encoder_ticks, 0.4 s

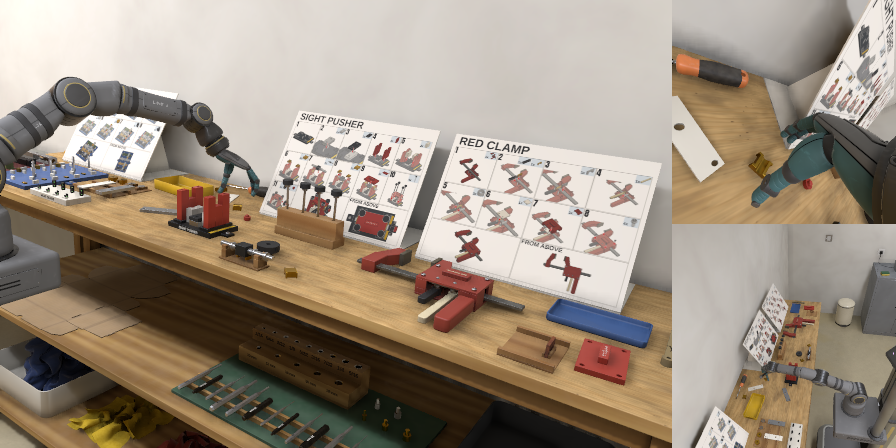R joints -9 55 -30 54 -3 49 51, 666 -128 51, 0 1 -100, 60 -80 0, 75, tips 13 -6 104, 19 81 106, 5 81 105. Torso joints 494. Base. Camera -455 -1148 422, 81 51 -28, 55 -83 7
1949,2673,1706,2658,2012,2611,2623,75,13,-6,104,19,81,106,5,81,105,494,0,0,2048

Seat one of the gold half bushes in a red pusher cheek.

1948,2675,1705,2667,2012,2602,2626,49,13,5,104,20,67,105,5,67,105,494,0,0,2048
